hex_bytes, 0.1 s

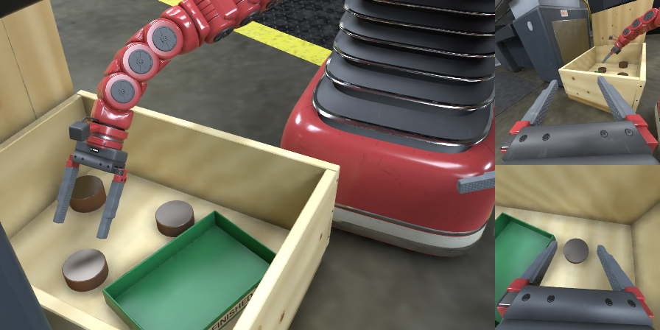R -288 596 569, -27 73 -63, -92 0 40, 80. L 293 424 430, -98 12 -13, -12 9 99, 80. Camera 791, -1 64 77, 100 1 0

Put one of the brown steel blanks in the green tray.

7E58008218008008000007D9800808800800800000
